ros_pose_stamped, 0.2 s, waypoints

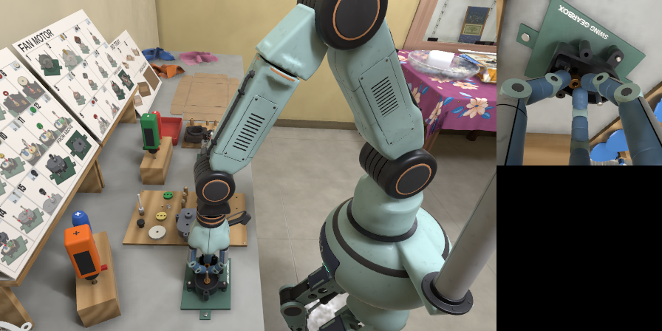R 385 95 51, 5 6 -100, 1 100 6, 10, tips 0 -19 147, 9 6 148, -8 6 147. Base. Camera 357 527 671, -9 -80 -60, -100 5 8
pose: {position: {x: 0.3845, y: 0.0949, z: 0.0512}, orientation: {x: 0.005, y: 0.999, z: 0.030, w: 0.025}}
gripper: {position: 0.0105}
thumb: {thumb_x: 0.0000, thumb_y: -0.0189, thumb_z: 0.1470}
index: {index_x: 0.0087, index_y: 0.0056, index_z: 0.1476}
middle: {middle_x: -0.0085, middle_y: 0.0060, middle_z: 0.1472}
base: {forward: 0.0000, left: 0.0000, turn_left: 0.000}

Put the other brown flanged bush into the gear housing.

pose: {position: {x: 0.3845, y: 0.0949, z: 0.0449}, orientation: {x: 0.005, y: 0.999, z: 0.031, w: 0.030}}
gripper: {position: 0.0075}
thumb: {thumb_x: 0.0000, thumb_y: -0.0178, thumb_z: 0.1461}
index: {index_x: 0.0073, index_y: 0.0041, index_z: 0.1467}
middle: {middle_x: -0.0079, middle_y: 0.0050, middle_z: 0.1465}
base: {forward: -0.0001, left: 0.0000, turn_left: 0.000}
